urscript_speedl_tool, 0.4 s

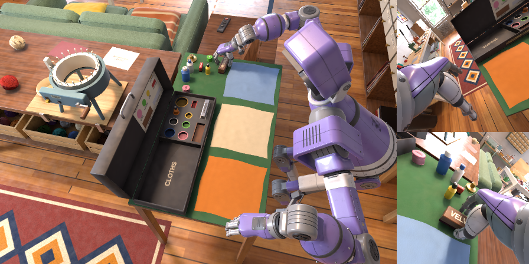R 88 1064 1114, 1 100 0, -94 1 35, 47, tips 15 16 125, 24 78 125, 7 78 125, -10 40 66. L 117 888 218, 0 100 0, 98 0 -18, 96, tips 15 12 123, 21 -106 124, 4 -106 125, -13 -107 122. Base. Camera 1096, -4 84 54, 100 4 0

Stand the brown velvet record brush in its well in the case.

speedl(in_tool([-0.001, 0.000, 0.001, 0.00, 0.00, 0.00]), a=5) # right
rq_move(163) # right
set_thumb([0.000, 0.018, 0.000]) # right
set_index([0.000, -0.014, 0.000]) # right
set_middle([-0.002, -0.013, 0.000]) # right
set_ring([0.000, 0.000, 0.000]) # right
speedl(in_tool([0.000, 0.000, 0.000, 0.00, 0.00, 0.00]), a=5) # left
rq_move(0) # left
set_thumb([0.000, 0.000, 0.000]) # left
set_index([0.000, 0.000, 0.000]) # left
set_middle([0.000, 0.000, 0.000]) # left
set_ring([0.000, 0.000, 0.000]) # left
set_base([0.000, 0.000, 0.000])
